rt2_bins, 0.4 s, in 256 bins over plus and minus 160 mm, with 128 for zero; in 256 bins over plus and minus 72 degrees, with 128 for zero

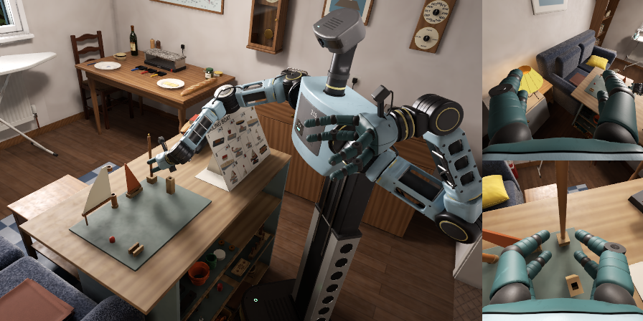R 598 -309 130, 38 -66 -64, -87 -50 0, 36, tips 19 -26 131, 19 26 131, -19 26 131, -19 -26 131. L 307 409 617, 94 -10 -33, -9 -100 3, 112, tips 19 66 131, 19 -66 131, -19 -66 131, -19 66 131. Base. Camera 620 893 924, -26 -80 -54, -96 25 8

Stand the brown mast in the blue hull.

0 136 112 112 128 128 128 200 128 133 128 128 124 128 128 123 128 128 133 128 128 128 128 128 128 128 0 128 128 128 128 128 128 128 128 128 128 128 128 128 128 128
